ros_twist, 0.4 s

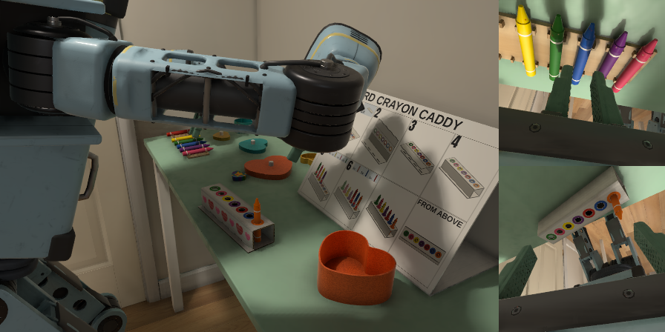R 460 -195 193, -42 20 -88, -42 -91 -1, 110. L 477 342 53, -42 4 -91, -11 -99 1, 22. Base. Camera -2 -818 500, 46 78 -42, 86 -52 -2

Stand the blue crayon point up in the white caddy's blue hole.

right_twist: {linear: {x: 0.000, y: 0.000, z: 0.000}, angular: {x: 0.00, y: 0.00, z: 0.00}}
right_gripper: {position: 0.110}
left_twist: {linear: {x: 0.002, y: 0.005, z: -0.009}, angular: {x: 0.00, y: 0.01, z: 0.01}}
left_gripper: {position: 0.022}
cmd_vel: {linear: {x: 0.000, y: 0.000}, angular: {z: 0.000}}
